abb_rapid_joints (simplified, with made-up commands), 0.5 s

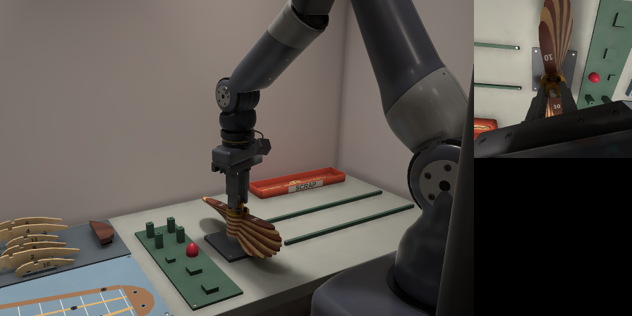R joints -14 39 93 0 48 -8, 484 103 106, 0 0 -100, -37 93 0, 24. Torso joints 519. Base. Camera -277 539 476, 83 -47 -30, -50 -87 0
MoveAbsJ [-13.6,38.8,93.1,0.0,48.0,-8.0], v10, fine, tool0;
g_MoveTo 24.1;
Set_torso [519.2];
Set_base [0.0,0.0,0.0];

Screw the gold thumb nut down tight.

MoveAbsJ [-13.8,38.9,93.0,-0.1,48.1,34.9], v10, fine, tool0;
g_MoveTo 14.3;
Set_base [0.1,-0.1,0.0];
